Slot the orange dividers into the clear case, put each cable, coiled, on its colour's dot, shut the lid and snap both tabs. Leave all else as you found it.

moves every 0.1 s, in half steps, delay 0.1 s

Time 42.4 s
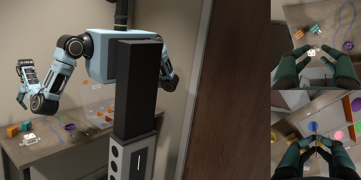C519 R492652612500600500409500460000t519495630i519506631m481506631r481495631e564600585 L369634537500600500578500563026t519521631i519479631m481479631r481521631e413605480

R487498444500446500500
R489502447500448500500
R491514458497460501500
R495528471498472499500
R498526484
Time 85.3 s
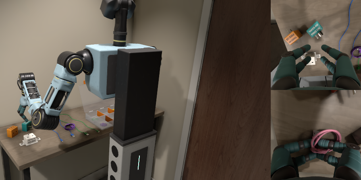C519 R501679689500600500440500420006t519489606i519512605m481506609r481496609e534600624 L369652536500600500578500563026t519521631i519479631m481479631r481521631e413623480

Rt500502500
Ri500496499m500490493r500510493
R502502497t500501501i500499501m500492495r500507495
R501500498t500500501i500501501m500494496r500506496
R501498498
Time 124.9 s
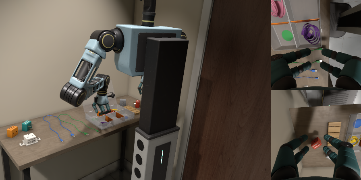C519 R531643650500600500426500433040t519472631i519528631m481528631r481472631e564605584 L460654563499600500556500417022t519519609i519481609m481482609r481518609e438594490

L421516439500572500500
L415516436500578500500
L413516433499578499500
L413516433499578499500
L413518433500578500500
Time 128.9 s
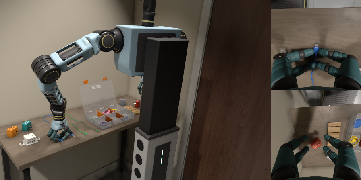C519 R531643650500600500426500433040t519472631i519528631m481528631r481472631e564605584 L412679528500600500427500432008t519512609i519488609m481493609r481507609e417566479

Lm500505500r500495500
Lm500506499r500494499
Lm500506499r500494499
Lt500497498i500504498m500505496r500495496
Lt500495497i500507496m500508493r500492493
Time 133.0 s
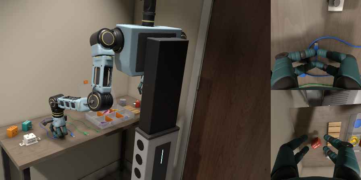C519 R531643651500600500426500433040t519472631i519528631m481528631r481472631e564605583 L408679536500600501425499566002t519509608i519492607m481494611r481505611e473603499

L504504496497472500500
hold
hold
L503504497
hold
hold
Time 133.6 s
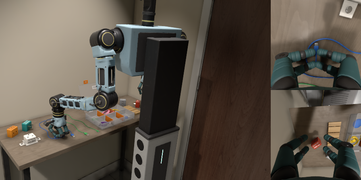C519 R531643650500600500426500433040t519472631i519528631m481528631r481472631e564605583 L408679536499600500417499556002t519509608i519492607m481494611r481505611e476604504

Li500506496m500510492r500490492
Lt500501499i500499498m500501495r500499495
Lt500508501i500492501m500491498r500510498
Lt500510502i500489502m500487499r500514499
L501502499501500499500t500509502i500489502
L501500499t500504501i500494501
Li500497501m500496500
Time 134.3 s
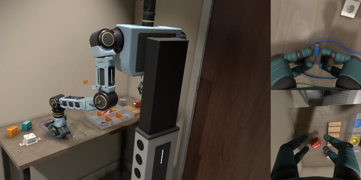C519 R531643650500600500426500433040t519472631i519528631m481528631r481472631e564605583 L408679536500600500417500556021t519519609i519482608m481483609r481517609e476604504

Lm500497500r500502500
L500484497e509502510
L501458499500502500500i500499501m500499500e521502524
L501446499500512500500m500501500e527500532
L501458499500530500500m500501500r500499500e516500518
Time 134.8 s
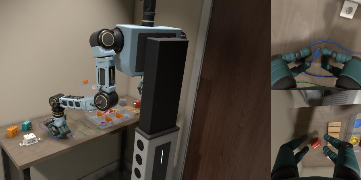C519 R531643650500600500426500433040t519472631i519528631m481528631r481472631e564605584 L408676535500600501418500557023t519519609i519480609m481480609r481520609e478604507

L501478499500552500500i500501500
L500492500500572500500
L500496497500590500500
L500498497499608501500e467492433
L500498497501622501500
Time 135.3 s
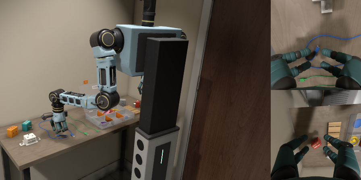C519 R531643650500600500426500433040t519472631i519528631m481528631r481472631e564605584 L408672535500600500451500587022t519519609i519481609m481481609r481519609e476604501

L501498499500634500500
L501496499500640500500
L501496499500644500500e437470425
L501496499501644499500
L501496499501644499500
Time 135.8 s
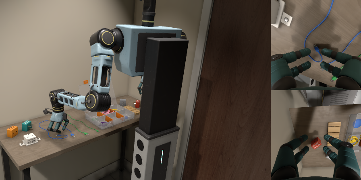C519 R531643650500600500426500433040t519472631i519528631m481528631r481472631e564605584 L408671535499600500535501594022t519519609i519481609m481481609r481519609e467601489

L501496499501644499500
L501496499501644499500
L501496499501644499500
L501496499501644499500e421448461
L501496499500644500500
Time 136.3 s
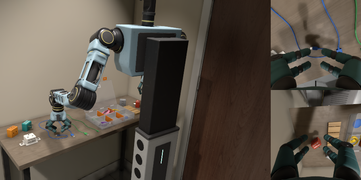C519 R531643650500600500426500433040t519472631i519528631m481528631r481472631e564605584 L408671535500600500600500506022t519519609i519481609m481481609r481519609e449590476

L501496499500644500500
L501496499500644500500
L501496499501644499500
L500496500501644499500
L500496500501646499500
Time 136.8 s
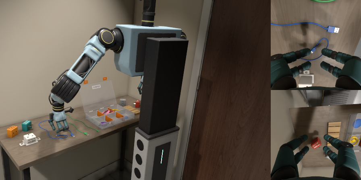C519 R531643650500600500426500433040t519472631i519528631m481528631r481472631e564605584 L408670535499600500555500417022t519519609i519481609m481481609r481519609e434579472

L501496499500646500500
L501496499500644500500
L501496499500644500500
L503496500500644500500
L501494499500644500500
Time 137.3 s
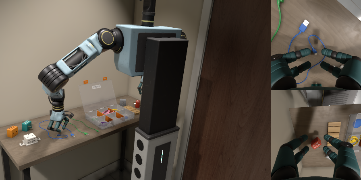C519 R531643650500600500426500433040t519472631i519528631m481528631r481472631e564605584 L408670535500600500455500411022t519519609i519481609m481481609r481519609e423570474

L501496499500644500500
L501496499500644500500
L503496500500642500500
L503496500500634500500
L503496500500622500500
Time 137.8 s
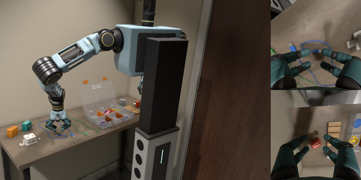C519 R531643650500600500426500433040t519472631i519528631m481528631r481472631e564605583 L408669535500600500400500493022t519519609i519481609m481481609r481519609e418565477

L501496499500606500500
L501496499501588501500
L503496500501570501500
L503498500500552500500
L503498500500534500500
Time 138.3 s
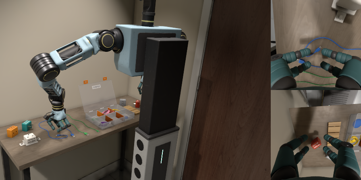C519 R531643650500600500426500433040t519472631i519528631m481528631r481472631e564605583 L408669535500600501419500558022t519519609i519481609m481481609r481519609e416563478

L501498499500518500500
L501498499
hold
hold
L504504502500510500500
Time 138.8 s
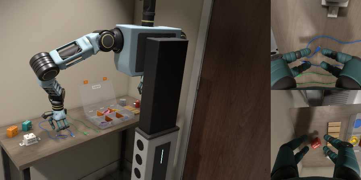C519 R531643650500600500426500433040t519472631i519528631m481528631r481472631e564605583 L408668535500600501426500567022t519519609i519481609m481481609r481519609e416563478

L508508503499524501500
L514516506499544501500
L515520508499558501500
L517522509500564500500
L517522509500564500500
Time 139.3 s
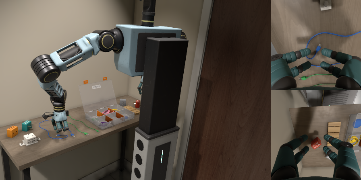C519 R531643650500600500426500433040t519472631i519528631m481528631r481472631e564605583 L410672536500600500449500586022t519519609i519481609m481481609r481519609e416566480

L512522508500552500500
L511524506500538500500
L507530502500522500500
L506532500t500495500i500505500m500505500r500495500
L501526499
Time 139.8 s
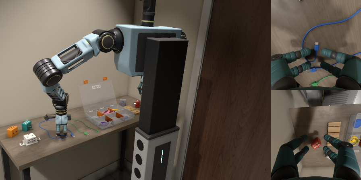C519 R531643650500600500426500433040t519472631i519528631m481528631r481472631e564605583 L412678538500600500474501597020t519518609i519482609m481482609r481518609e418571482

Lt500495500i500505500m500505500r500495500
Lt500495500i500505500m500505500r500495500
Lt500495500i500505500m500505500r500495500
Lt500495500i500505500m500505500r500495500
Lt500501500i500499500m500505500r500495500
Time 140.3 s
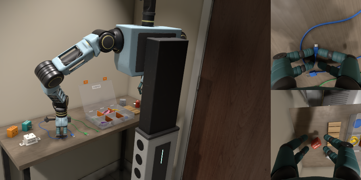C519 R531643650500600500426500433040t519472631i519528631m481528631r481472631e564605583 L412679538500600500474500597006t519511609i519489609m481489609r481510609e418572483

Li500499500m500505500r500495500
Lm500505500r500495500
Lm500505500r500495500
Lm500505500r500495500
Lm500505500r500495500
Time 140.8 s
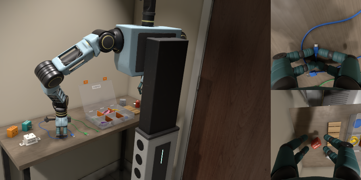C519 R531643650500600500426500433040t519472631i519528631m481528631r481472631e564605584 L412679538500600500474500597009t519513609i519488609m481494610r481506610e418572483

Lm500506499r500494499
Li500501500m500502498r500498498
Lt500497498i500505497m500506495r500494495
Lt500495500i500505500m500506498r500494498
Lt500497500i500500501
Lt500499500i500502499m500504497r500496497
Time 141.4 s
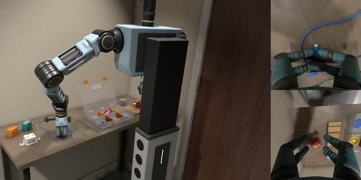C519 R531643650500600500426500433040t519472631i519528631m481528631r481472631e564605584 L412679538500600500474500597003t519510608i519491608m481494611r481506611e418571483

L503504497501498501500t500498499i500504498m500507495r500493495
L501504499500488500500
L501504499500474500500e510510496
L501504499500456500500
L502504496500438500500
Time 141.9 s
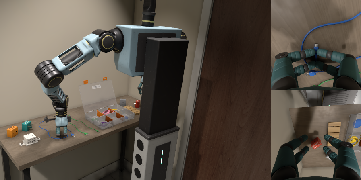C519 R531643650500600500426500433040t519472631i519528631m481528631r481472631e564605584 L412679538500600500467500594002t519509608i519492608m481494611r481506611e419572482

L502506496500418500500t500498499i500504498m500508494r500492494
L500506494500402500500
L500506494500384500500t500497499i500505498m500509494r500491494
L500504494501370499500t500497499i500506497m500510493r500491493
L502504496501360499500
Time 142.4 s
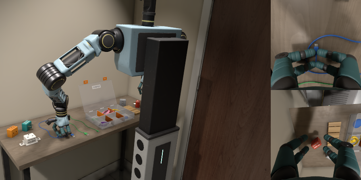C519 R531643650500600500426500433040t519472631i519528631m481528631r481472631e564605584 L412679538499600500422499563002t519509607i519492607m481494611r481505611e421574481

L500504494501356499500t500496498i500507496m500511492r500489492e535528488
L502504496500354500500
L500504494500354500500t500495497i500508495m500512490r500488490
L502504496500354500500
L502504496501362501500
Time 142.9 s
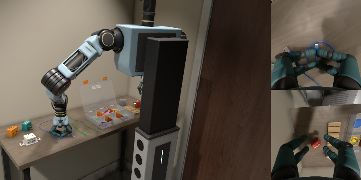C519 R531643650500600500426500433040t519472631i519528631m481528631r481472631e564605584 L411679537500600499409500458002t519510607i519492607m481494611r481505611e429580478

L502504496501400501500
L502504496501444501500
L501504499
hold
hold
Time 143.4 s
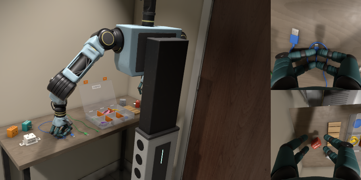C519 R531643650500600500426500433040t519472631i519528631m481528631r481472631e564605584 L411679537500600500444500417002t519510607i519492607m481494611r481505611e433582477

hold
L501506499500452500500
L501504499500406500500e545532499
L500504500501368501500
L499504499501358501500
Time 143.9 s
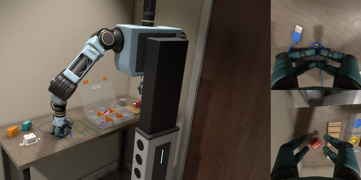C519 R531643650500600500426500433040t519472631i519528631m481528631r481472631e564605584 L411679537500600500462500408002t519510607i519492607m481494611r481505611e435584477

L499504499501354501500
L499504496499354501500
L500504497499352501500
L497504497499352501500
L497504497500354503500
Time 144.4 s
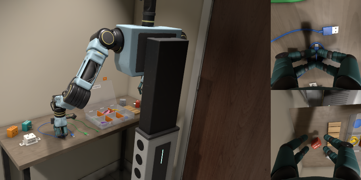C519 R532643650500600500426500433040t519472631i519528631m481528631r481472631e564605584 L410679536501600500559500419002t519510607i519492607m481494611r481505611e449593479

L497504497499354501500
L497504497499354501500
L497504497499352501500
L496504496499352501500
L496504496499354501500
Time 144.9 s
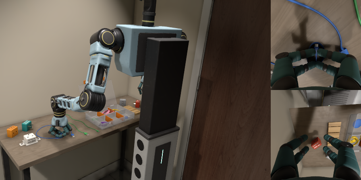C519 R532643650500600500426500433040t519472631i519528631m481528631r481472631e564605584 L410679536500600501600500510002t519510607i519492607m481494611r481505611e464600488

L496504496499354501500
L497504494497354500500
L497504494497354500500
L497504494499354499500
L497504494500356500500
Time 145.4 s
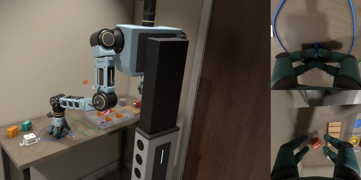C519 R532643650500600500426500433040t519472631i519528631m481528631r481472631e564605584 L409679536500600501542500591002t519510607i519492607m481494611r481505610e475604503

L499504493500358500500e518498559
L500504494497370500500e512498543
L499504493499384499500e503498521
L499504493499402499500e501500513
L500504494499418499500e497500500
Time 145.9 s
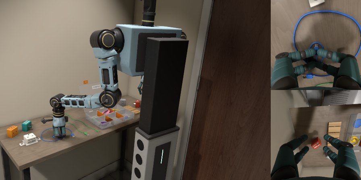C519 R532643651500600500426500433040t519472631i519528631m481528631r481472631e564605584 L409679536499600500449499586002t519510607i519492607m481494611r481505610e480604516

L500504494499436499500
L500504494500454500500
L500504494500472500500
hold
hold
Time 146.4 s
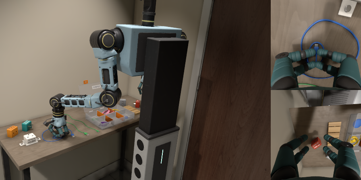C519 R531643651500600500426500433040t519472631i519528631m481528631r481472631e564605583 L408679536499600500417500556002t519510607i519492607m481494611r481505610e480604517

hold
Lm500512491r500489491
Lt500498499i500503498m500506494r500494494
Lt500504500i500495500m500495497r500505497
Lt500509502i500489502m500488499r500513499
L502504496t500510502i500488502m500488499r500513499
Lm500491501r500510501
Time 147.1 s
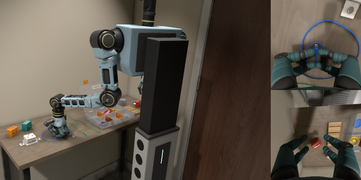C519 R531643650500600500426500433040t519472631i519528631m481528631r481472631e564605583 L408679535500600499417500555008t519513608i519489607m481490609r481509608e480604517

Li500494501m500494500r500508501
hold
L501496499i500496502r500505501e498502491
L501472499500502500500t500502502i500496502e502500482
L500448497500506500500i500496502m500499501e505500479
